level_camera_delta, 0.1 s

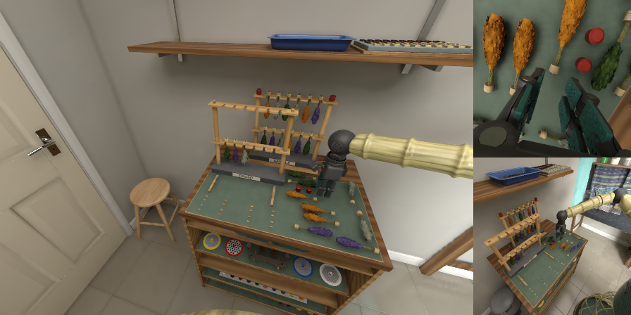R 360 563 530, 1 100 1, 25 -1 97, 32. Camera 648, 0 60 80, 100 0 0

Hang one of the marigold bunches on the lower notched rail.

R503501498499502501500
